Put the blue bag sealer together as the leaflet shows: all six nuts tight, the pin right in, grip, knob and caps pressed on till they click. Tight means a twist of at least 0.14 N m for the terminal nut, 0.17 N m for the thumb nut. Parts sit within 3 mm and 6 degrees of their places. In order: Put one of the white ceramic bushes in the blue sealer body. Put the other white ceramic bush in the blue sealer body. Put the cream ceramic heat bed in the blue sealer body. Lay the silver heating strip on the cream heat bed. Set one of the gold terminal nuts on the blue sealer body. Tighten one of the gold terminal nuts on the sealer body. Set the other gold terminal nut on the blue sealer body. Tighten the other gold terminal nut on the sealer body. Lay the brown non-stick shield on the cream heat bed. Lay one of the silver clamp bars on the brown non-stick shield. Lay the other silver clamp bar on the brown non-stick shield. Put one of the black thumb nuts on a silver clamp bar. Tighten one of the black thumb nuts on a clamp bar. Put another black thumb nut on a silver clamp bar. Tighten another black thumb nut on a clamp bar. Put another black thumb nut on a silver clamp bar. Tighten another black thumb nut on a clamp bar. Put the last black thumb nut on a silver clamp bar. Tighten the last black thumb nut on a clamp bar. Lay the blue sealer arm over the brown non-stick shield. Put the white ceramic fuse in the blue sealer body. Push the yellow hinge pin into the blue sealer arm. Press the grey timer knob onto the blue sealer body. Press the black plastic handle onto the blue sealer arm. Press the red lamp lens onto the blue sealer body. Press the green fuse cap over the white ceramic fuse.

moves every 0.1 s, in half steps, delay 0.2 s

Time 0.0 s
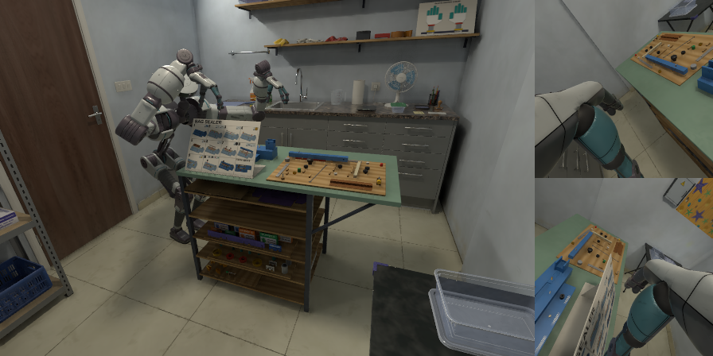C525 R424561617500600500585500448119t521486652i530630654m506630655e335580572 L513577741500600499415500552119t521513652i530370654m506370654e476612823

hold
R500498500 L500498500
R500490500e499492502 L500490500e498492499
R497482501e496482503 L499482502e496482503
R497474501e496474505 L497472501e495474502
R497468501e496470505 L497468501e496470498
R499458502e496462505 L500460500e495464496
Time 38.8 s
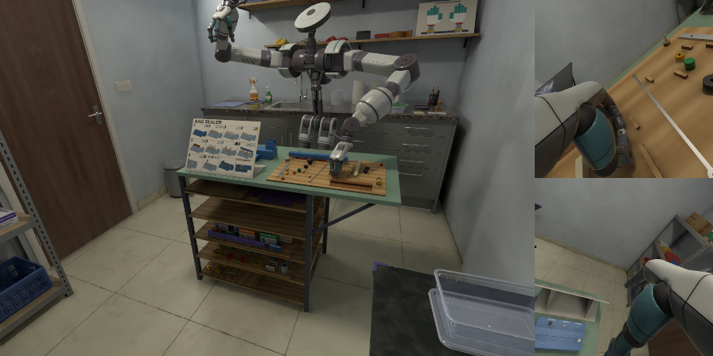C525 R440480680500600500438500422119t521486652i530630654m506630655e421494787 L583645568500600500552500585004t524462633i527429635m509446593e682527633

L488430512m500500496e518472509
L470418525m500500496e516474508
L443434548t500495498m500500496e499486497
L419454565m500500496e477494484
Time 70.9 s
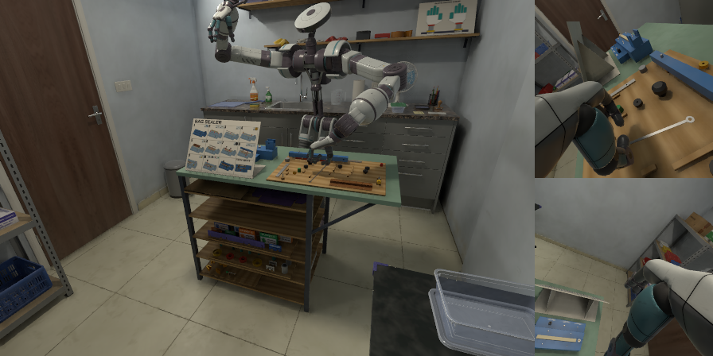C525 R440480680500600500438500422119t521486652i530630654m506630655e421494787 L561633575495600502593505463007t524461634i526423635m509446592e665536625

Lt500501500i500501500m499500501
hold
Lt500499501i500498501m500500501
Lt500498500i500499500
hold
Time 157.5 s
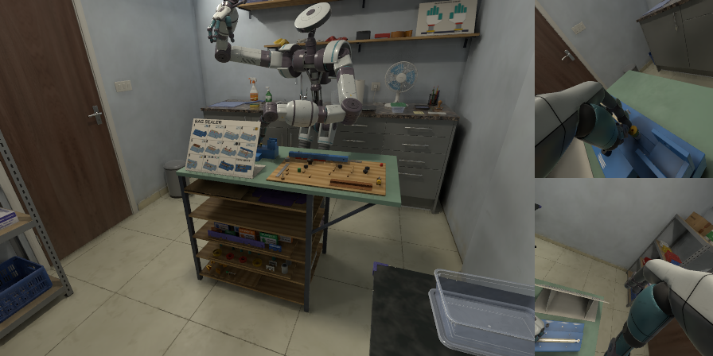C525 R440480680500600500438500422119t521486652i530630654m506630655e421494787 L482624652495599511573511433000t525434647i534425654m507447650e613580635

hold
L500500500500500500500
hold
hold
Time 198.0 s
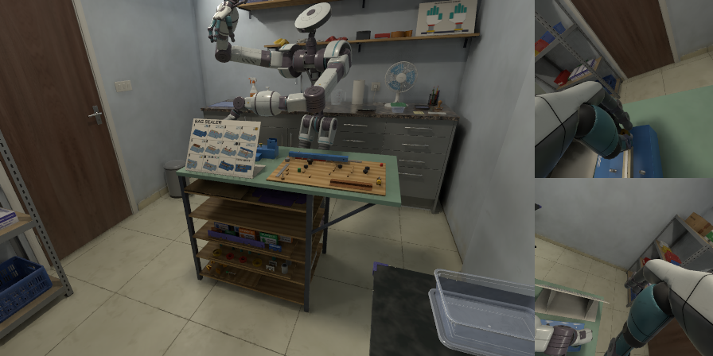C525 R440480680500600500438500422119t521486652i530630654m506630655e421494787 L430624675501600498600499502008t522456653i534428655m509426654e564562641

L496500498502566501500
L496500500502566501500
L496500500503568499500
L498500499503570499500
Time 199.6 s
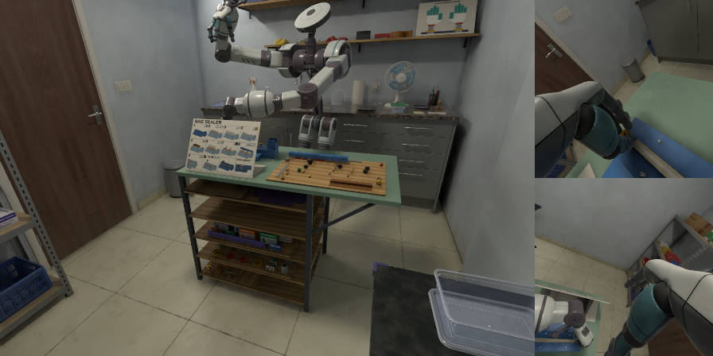C525 R440480680500600500438500422119t521486652i530630654m506630655e421494787 L430623674501600500573499432012t522459654i534427655m509425654e555558645

L497502501501436503500t500502499i500496500m500497500
L500504500499436502500i500497500m500498500
L500502500499434502500m500499500
L499500502499430502500m500501500
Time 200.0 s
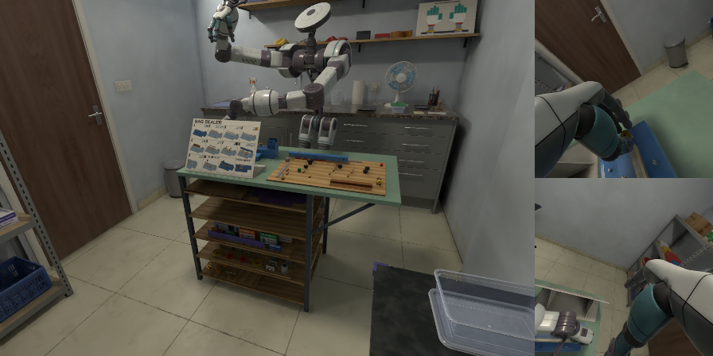C525 R440480680500600500438500422119t521486652i530630654m506630655e421494787 L429624674501600501597499475017t522460653i534424655m509422654e563558640

L500502500497426501500
L500500500496418500500i500499500e477530529
L499500502496408500500t500501500
L499500502496402500500i499499500e447532554
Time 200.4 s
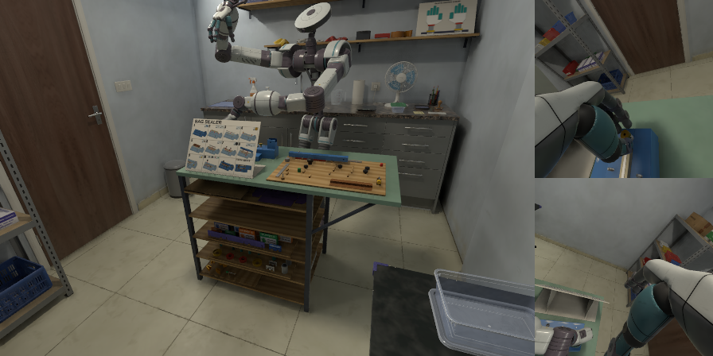C525 R440480680500600500438500422119t521486652i530630654m506630655e421494787 L430624674501600501596499527017t522461653i534423655m509422654e564562641

L501504503496400498500
L499502502496398498500e425522577
L500504504496402498500e417496573
L499500502495414496500m500499501e417460555
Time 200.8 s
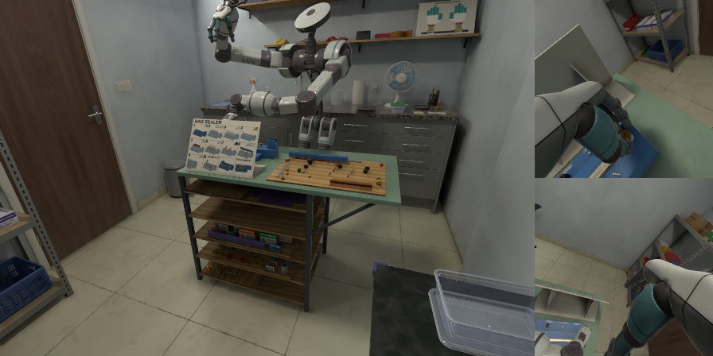C525 R440480680500600500438500422119t521486652i530630654m506630655e421494787 L430624675499600502555499584019t522462653i533422655m509423654e554569651

L498500499495434496500e430448539
L499500497495464496500
hold
hold
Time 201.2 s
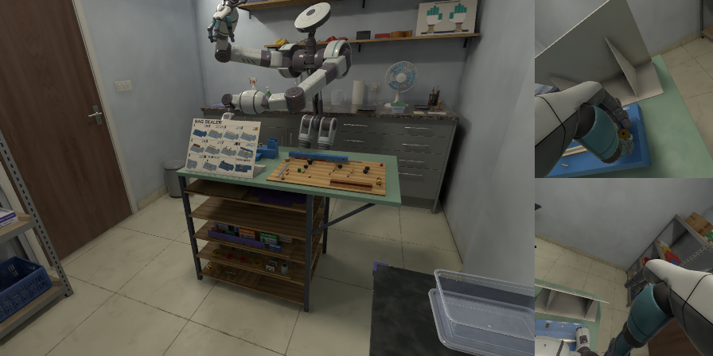C525 R440480680500600500438500422119t521486652i530630654m506630655e421494787 L429624675499600501502499600019t522462653i533422655m509422655e539565663

hold
hold
L500500500500500500500t500501501i500501500m500502500
Lt500498501i500505500m500505500
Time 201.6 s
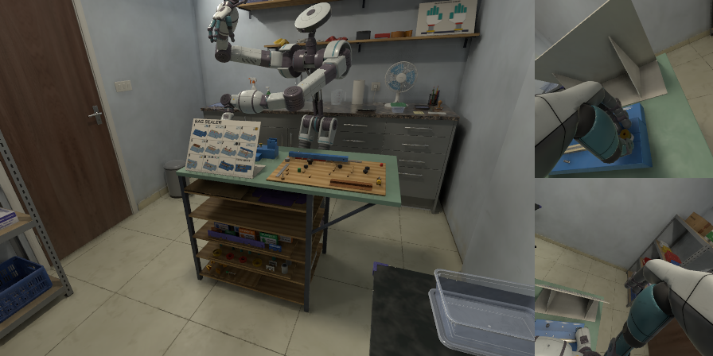C525 R440480680500600500438500422119t521486652i530630654m506630655e421494787 L429624675500600500500500600019t522462653i533422655m509422655e537564664

Lt500496501i500506500m500506500
Lt500494500i500506500m500506500
Lt500494499i500501499m500501499
Lt500495498i500503499m500503498
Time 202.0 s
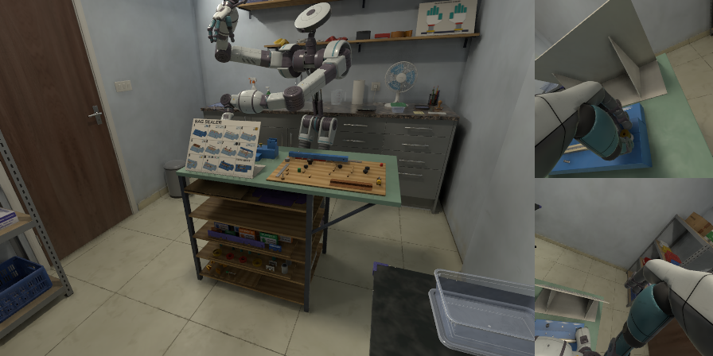C525 R440480680500600500438500422119t521486652i530630654m506630655e421494787 L429624674500600500500500600012t522460654i534427655m509427656e537564664

Lt500490497i499505498m500505497
Lt501486496i499508498m499508497
Lt501486496
L500500500500510500500t501485495e505484485
L502500501500526500500e515476469
L503500499500548500500i498507497m500507497
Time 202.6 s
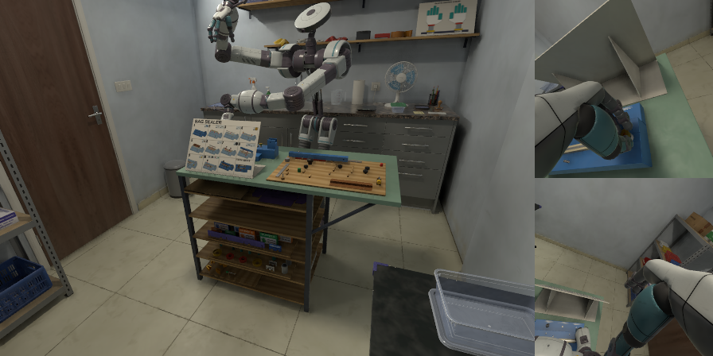C525 R440480680500600500438500422119t521486652i530630654m506630655e421494787 L429624675500600500500500600009t522458653i534428655m508428654e537564664

L503500499502568501500
L503500499503584499500e562476428
L501500498503598499500
L501500498502602501500e571468428
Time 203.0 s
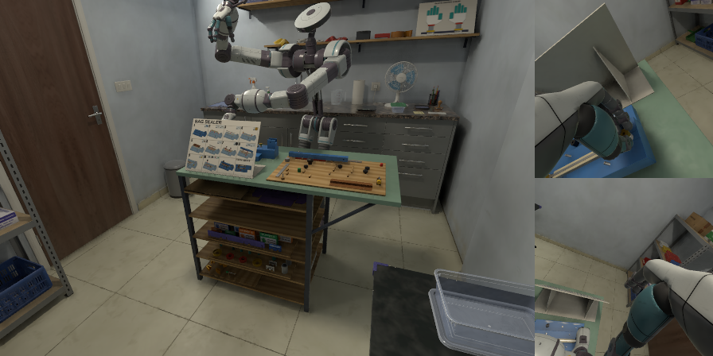C525 R440480680500600500438500422119t521486652i530630654m506630655e421494787 L429625675501600499539500592009t522457653i534428654m508428654e547558652

L499500497504600502500
L499500497504590502500e550468453
L499500497504580502500
L499500497504570500500
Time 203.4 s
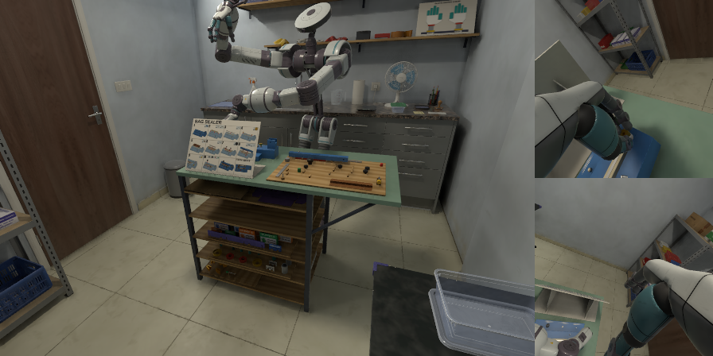C525 R440480680500600500438500422119t521486652i530630654m506630655e421494787 L430625675501600498587500550009t522458653i534428654m508428654e556553642

L499500497504564500500
L499500497504560502500
L498498499502558501500
L498498499503558499500
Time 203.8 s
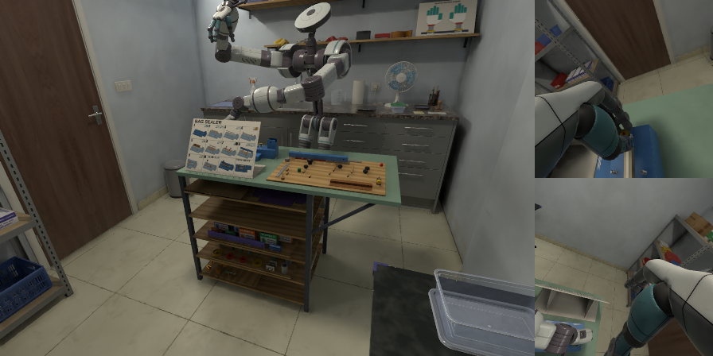C525 R440480680500600500438500422119t521486652i530630654m506630655e421494787 L430624674501600499600499499009t522458653i534428654m508429654e561547636

L498498499503558499500
L500498500503558499500
L500498500503562499500
L500498500503564499500
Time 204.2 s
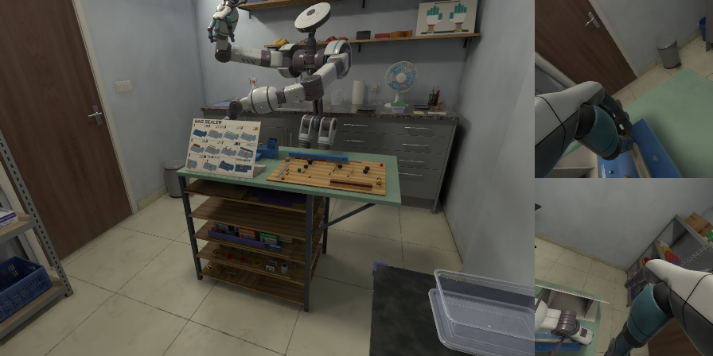C525 R440480680500600500438500422119t521486652i530630654m506630655e421494787 L430624674500600499591499458009t522458653i534428654m508429654e560547637

L500498500500564500500t499486496m500506498e452512539
L500498500500556500500
L500498500501532498500
hold
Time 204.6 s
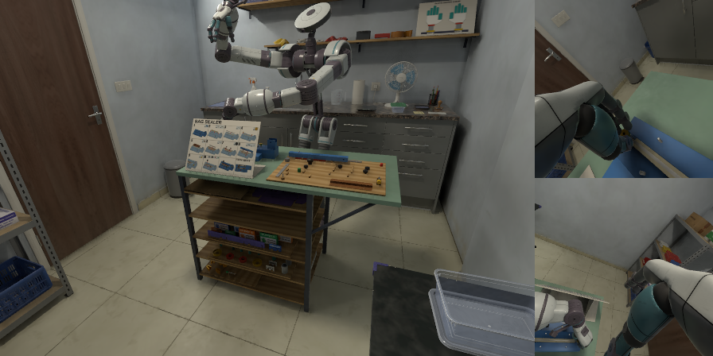C525 R440480680500600500438500422119t521486652i530630654m506630655e421494787 L430624674499600500562500422009t522457653i534428654m508428654e553552644

hold
L501496503498482499500t500487496i499507498m500506497
L501496503498462499500t500494499i499503500m500503499
L501496503500446500500t501500500i500499500m499500500e544484461
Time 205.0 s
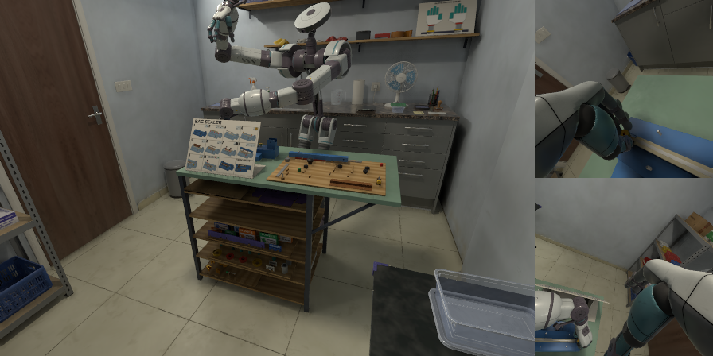C525 R440480680500600500438500422119t521486652i530630654m506630655e421494787 L430624674500600500550501414009t522457653i534428654m509428655e549553647

L501496503499436502500t501500500m499500500
L500498500499434502500t500500499i500498500m500499500
L500498500501438503500t500501500
L499502502501440503500t500502500i500498500m501498500e526498484
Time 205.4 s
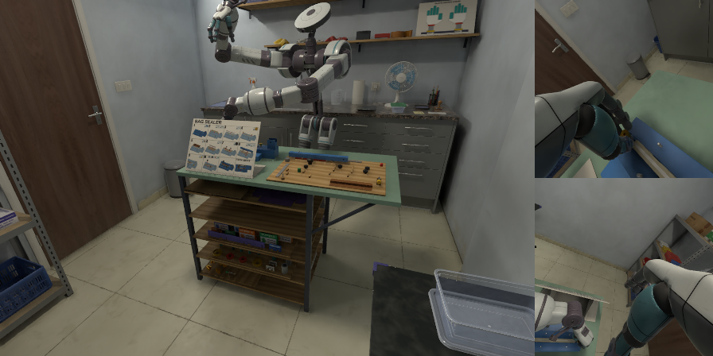C525 R440480680500600500438500422119t521486652i530630654m506630655e421494787 L430624674501600499578499437012t522459654i534427655m508427655e556549640

L499502502499438502500t500504499i500496499m500496499e527538495
L500504500499436502500t500503500i500497500e523560507
L498500499499432502500t500501500i500498500m500497500e514566516
L498496499497426501500
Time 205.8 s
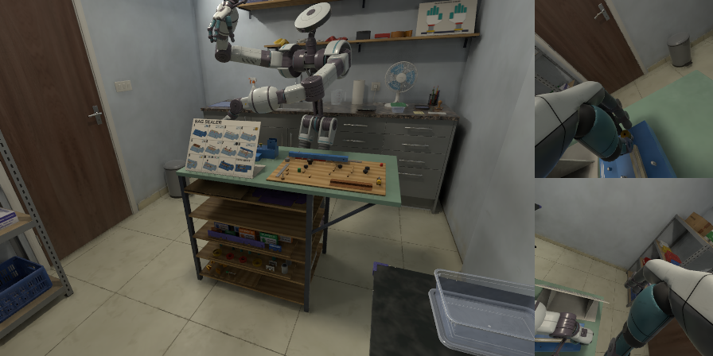C525 R440480680500600500438500422119t521486652i530630654m506630655e421494787 L430624675501600500598499478016t521461653i534425654m509424655e561549637

L501502503497416501500
L499500502497408501500
L500500504496400500500e449534553
L500502504496394500500
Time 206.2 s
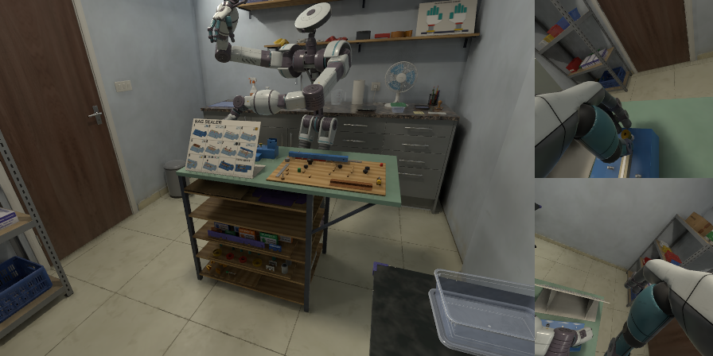C525 R440480680500600500438500422119t521486652i530630654m506630655e421494787 L430624674501600501595499532020t521463653i534423654m509422655e562561641

L500502504496390500500e417518578
L502504505496388498500e405482576
L499500502495396496500e399450569
L496500500495408496500e408440564
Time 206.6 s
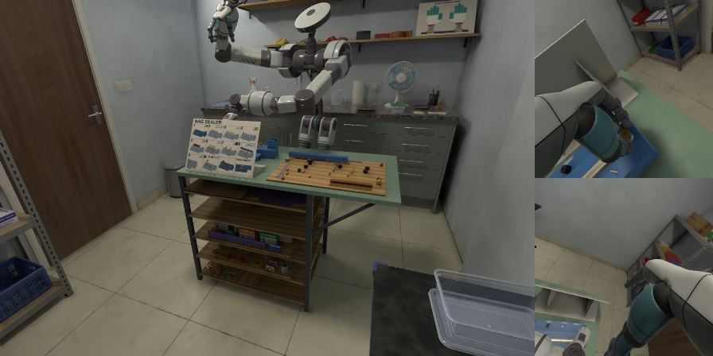C525 R440480680500600500438500422119t521486652i530630654m506630655e421494787 L430624675499600502546499589020t521462653i534423654m509422655e550568654

L498502499495434496500e431452549
L500496500497468496500
hold
hold
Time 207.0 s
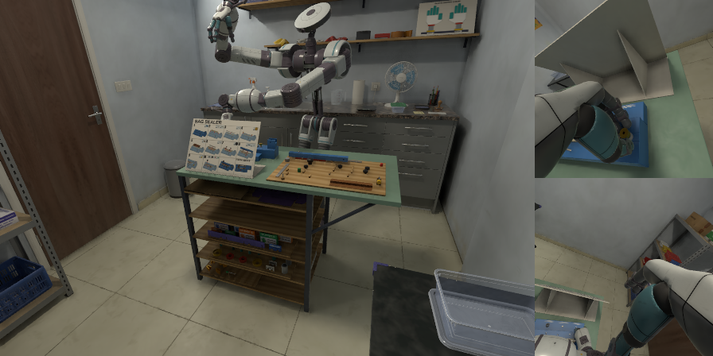C525 R440480680500600500438500422119t521486652i530630654m506630655e421494787 L429625675499600500483499598020t521462653i534423654m509422655e533558666

L501500498
hold
hold
L497502501
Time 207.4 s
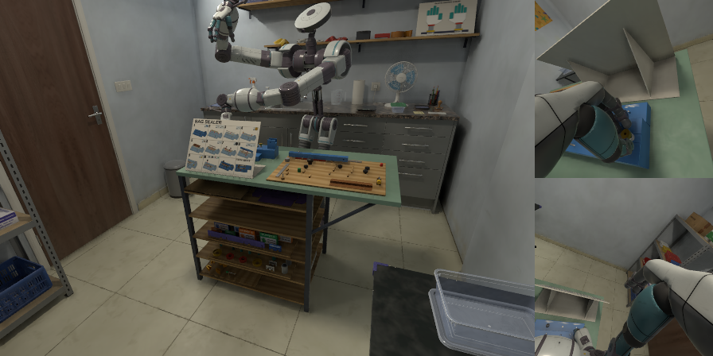C525 R440480680500600500438500422119t521486652i530630654m506630655e421494787 L430624675500600500479500598020t521462653i534423654m509422655e532557667

hold
hold
hold
Lt500496500i500503500m500504499
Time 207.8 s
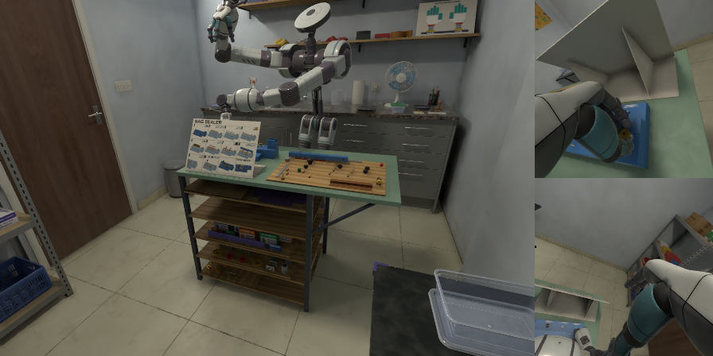C525 R440480680500600500438500422119t521486652i530630654m506630655e421494787 L429625675501600500479500598020t521462653i534423654m509422655e531557667

Lt500495500i500504500m500506499
L498500499t500495500i500504500
Lt500498500i500504500m500505500
Lt500501500i500505500m500499500
Lt500497499i500501500m500501500
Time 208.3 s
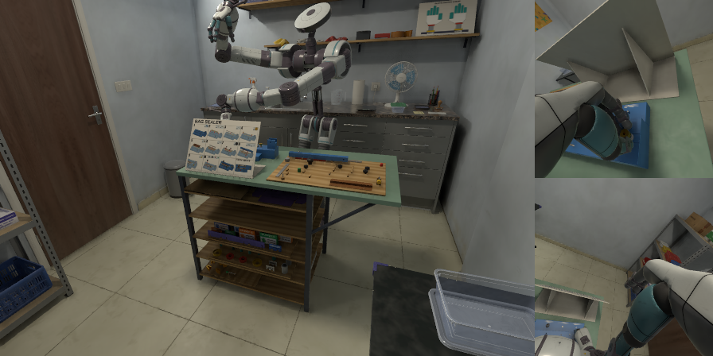C525 R440480680500600500438500422119t521486652i530630654m506630655e421494787 L429625675501600500479500598013t521459653i534426654m509426654e531557667

Lt501491498i499502499m500503499
Lt501488497i499503498m500505498
L500500500500508500500
L500500500500522500500t501489497i499504499m500505498
L500500500500540500500i499505499e525486463
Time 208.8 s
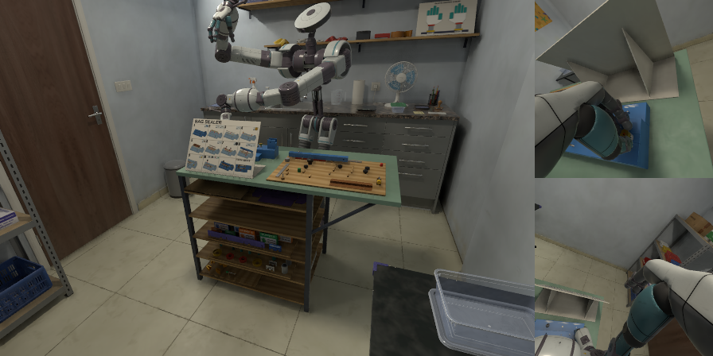C525 R440480680500600500438500422119t521486652i530630654m506630655e421494787 L429625675501600500479500598010t521458653i534427654m509427655e531557667

L500500500500558500500
L500500500502576501500t501489497i499506498m500506498e554476431
L501502498502588501500t501487496m500507497
L501500498502596501500t502486496i499506498e570470421
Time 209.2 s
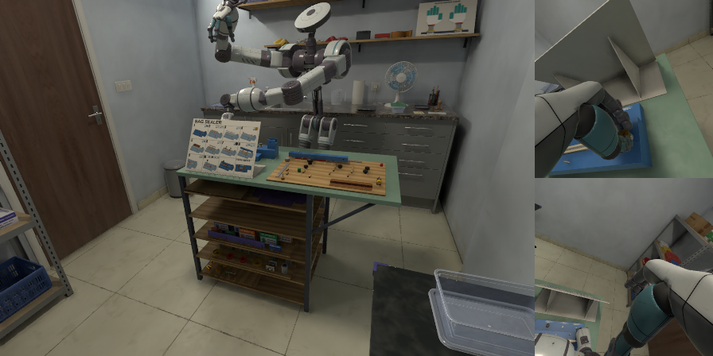C525 R440480680500600500438500422119t521486652i530630654m506630655e421494787 L429625675501600499507501600010t521457653i534428655m509427655e536555660

L499502497502600501500
L499502497504600500500e568468435
L498502495504594500500
L497502496504584502500e543472463
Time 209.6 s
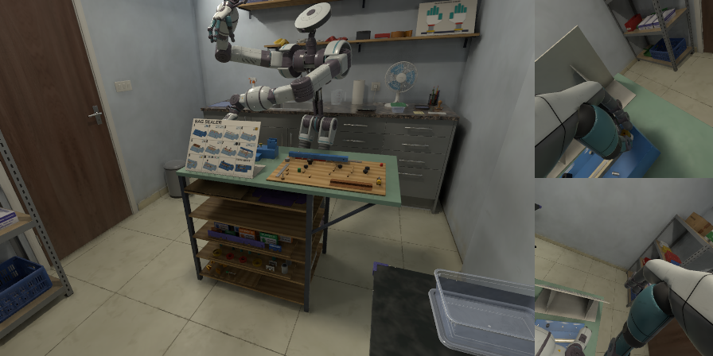C525 R440480680500600500438500422119t521486652i530630654m506630655e421494787 L430625675501600498569501573009t521458653i534428654m509428654e549549645

L497502496504572502500
L497500496504564500500
L499502497504558500500
L498500499504554500500
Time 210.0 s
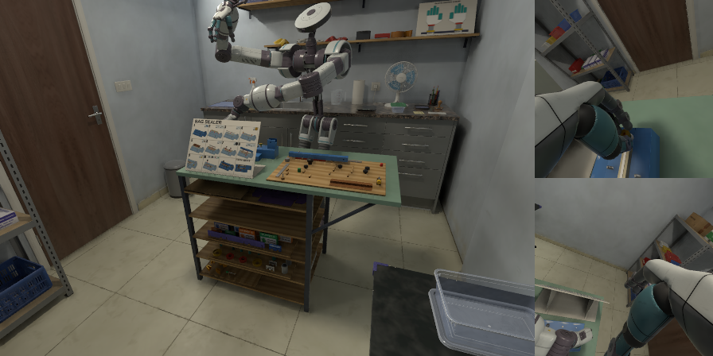C525 R440480680500600500438500422119t521486652i530630654m506630655e421494787 L430625674501600498598500519009t522458653i534428654m509429654e558542637

L498500499503554499500
L498500499502554501500
L498500499502552501500
L499500502503554499500
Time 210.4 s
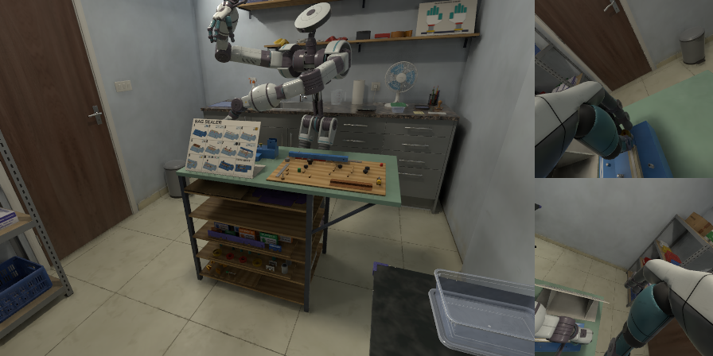C525 R440480680500600500438500422119t521486652i530630654m506630655e421494787 L430624674501600499597499477009t522458653i534428655m509429654e559539636

L499500502503558499500e483558530
L499500502503564499500
L500500500501564498500t500485496
L500500500501560498500
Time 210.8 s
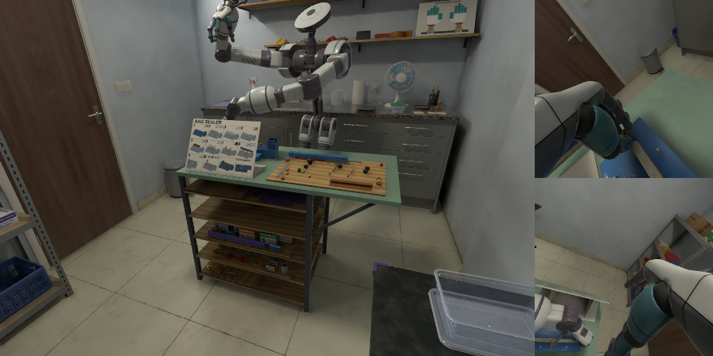C525 R440480680500600500438500422119t521486652i530630654m506630655e421494787 L430624674500600499580500440009t522457653i534427655m509429654e557547639

L499500502501538498500
hold
hold
hold
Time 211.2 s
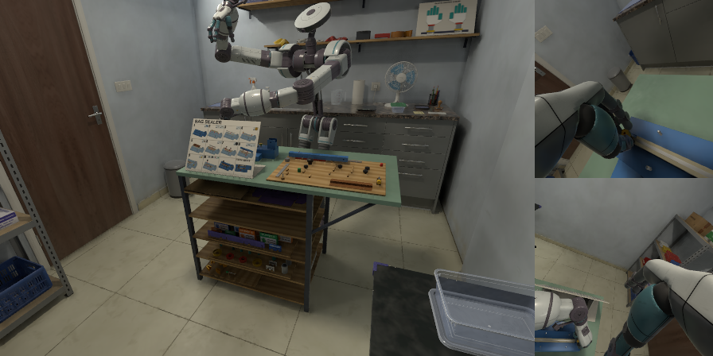C525 R440480680500600500438500422119t521486652i530630654m506630655e421494787 L429624674499600500551501414009t522457654i534427655m509428654e549552647

L501498503501480498500t499489496i499505498m500504498
L501496503500460500500t500496499i500502499m500501499
L501496503500446500500t501500500i500499500m500499500e541472458
L501496503500440500500t501500500
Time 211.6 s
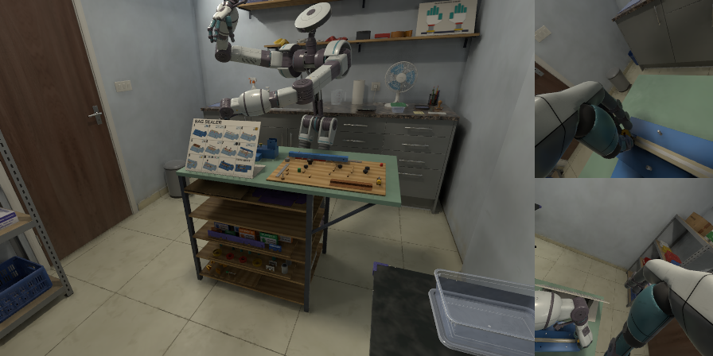C525 R440480680500600500438500422119t521486652i530630654m506630655e421494787 L429624674500600500554500416009t522457654i534427655m509428654e550552646

L499498502499438502500t501500500i500498501e529452463
L499502502499438502500i500498500m500499500
L500500500501442503500t501502500i500497500m500497500e522484482
L499500502501442503500t501504500i500496500m500495500e526526493
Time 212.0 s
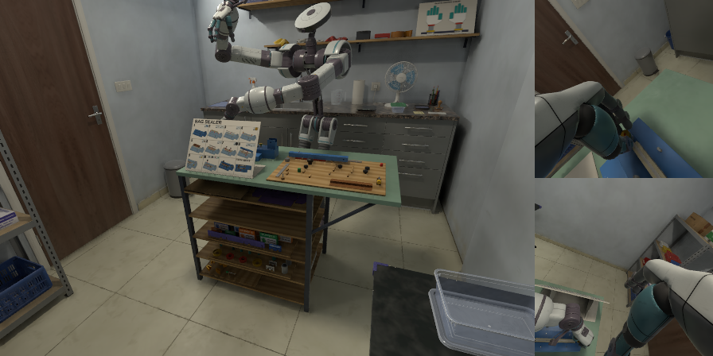C525 R440480680500600500438500422119t521486652i530630654m506630655e421494787 L429624674501600499587499451013t522460654i534426655m509426654e558542637

L500502500499440502500t500503499m500497500e525558503
L500502500499436502500t500501499i499499500e520580514
L498500499499428502500
L500502500497418501500t499499500
